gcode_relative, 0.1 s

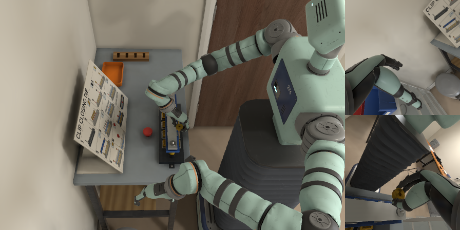R 401 -51 174, -1 0 -100, -87 49 1, 21, tips 13 22 104, 21 56 106, 5 55 105. L 498 322 323, 0 0 -100, -100 0 0, 81, tips 13 10 103, 18 -89 104, 3 -90 105. Base. Camera 504 681 1195, -6 -61 -79, -100 3 5

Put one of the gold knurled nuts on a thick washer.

T1 G91 G1 X6.9 Y12.7 Z-4.6 A0.0 B0.0 C3.8 S6.1
T2 G91 G1 X0.0 Y0.3 Z-0.1
